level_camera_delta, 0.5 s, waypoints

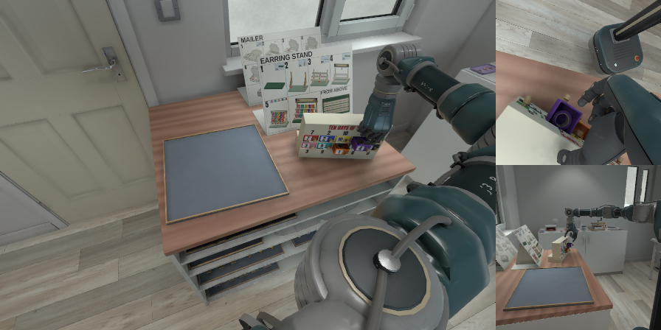R 380 443 548, 2 87 50, -3 50 -87, 44, tips 15 6 124, 15 87 125, 6 44 74, -10 40 66, -22 39 60. Base. Head -50 48. Camera 1421, 0 74 67, 100 0 0

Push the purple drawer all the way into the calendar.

R500525497518500500500t500500500i500500500m500500500r500500500l500500500 B500500500
